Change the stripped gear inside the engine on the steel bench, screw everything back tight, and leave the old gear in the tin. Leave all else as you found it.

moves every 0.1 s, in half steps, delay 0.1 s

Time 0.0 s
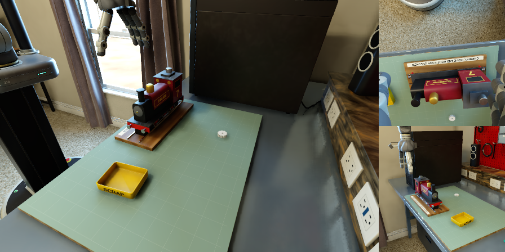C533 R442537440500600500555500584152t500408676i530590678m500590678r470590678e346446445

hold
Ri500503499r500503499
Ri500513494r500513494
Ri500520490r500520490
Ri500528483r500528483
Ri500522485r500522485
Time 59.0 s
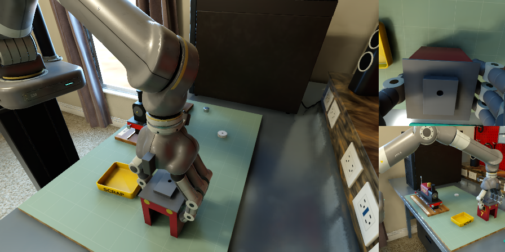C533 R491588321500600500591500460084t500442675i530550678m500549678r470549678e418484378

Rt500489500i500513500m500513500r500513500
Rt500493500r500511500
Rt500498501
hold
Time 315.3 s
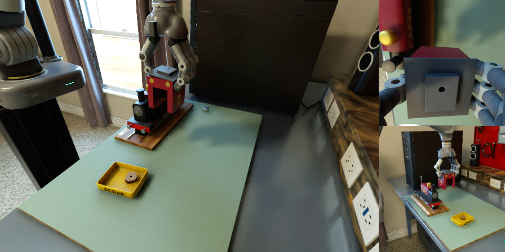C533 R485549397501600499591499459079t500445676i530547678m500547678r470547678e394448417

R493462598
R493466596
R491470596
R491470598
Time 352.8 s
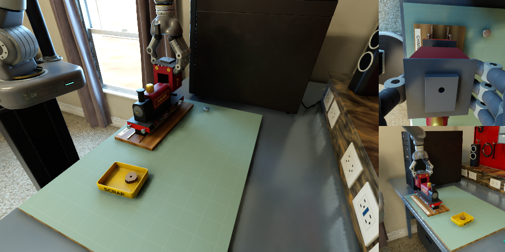C533 R482557449503600498591496459079t500444676i530547678m500547678r470546678e392446431

R500516500
R500512502
R498506500
hold
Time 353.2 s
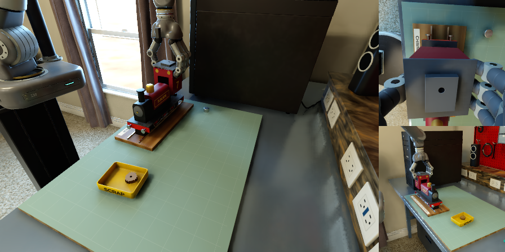C533 R482560449503600498591496459079t500444676i530546678m500547678r470546678e393447431

hold
hold
R498512502502500498500
R498524502
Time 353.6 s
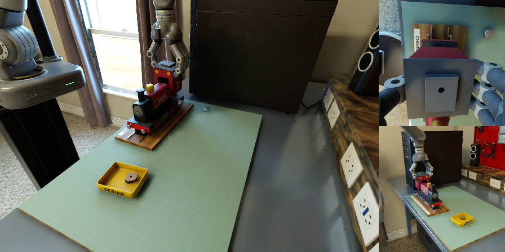C533 R482561449504600498591496459079t500444676i530546678m500547678r470546678e393447431

R498522500500502498500
R498516500
hold
hold
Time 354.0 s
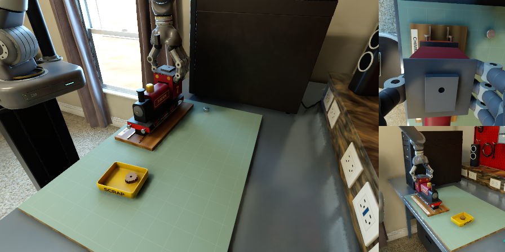C533 R481565449505600498591495458079t500444676i530547678m500547678r470546678e394447431

hold
hold
R500506500
R500516500
R500518500
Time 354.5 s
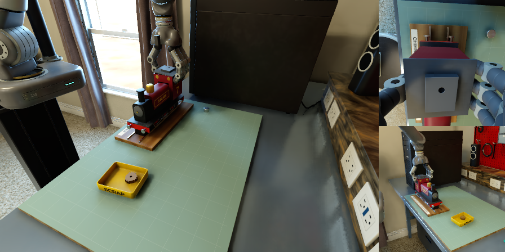C533 R481566449505600498591495458079t500444676i530546678m500547678r470546678e395447431

R500512500
R498504500
hold
hold
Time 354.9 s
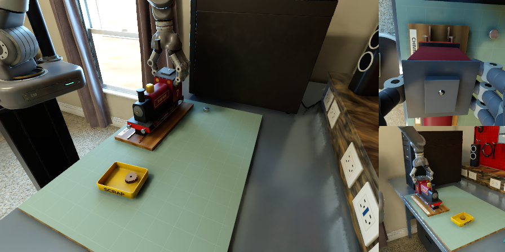C533 R481569449505600498591495458079t500444676i530546678m500546678r470546678e396448431

hold
hold
hold
R500500500t500507500i500496500m500497500r500496500
Rt500499500i500499500m500499500r500499500
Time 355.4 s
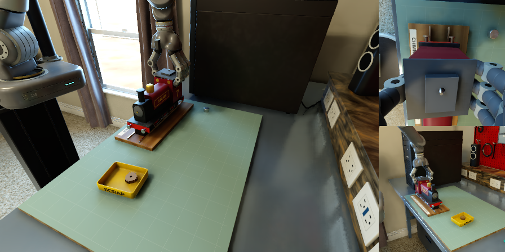C533 R481569449505600498591495458079t500444676i530546678m500547678r470546678e396448431

Rt500498500i500502500m500502500r500502500
Rt500497500i500503500m500503500r500503500
Rt500497500i500504500m500504500r500504500
Rt500493500i500511500m500511500r500511500
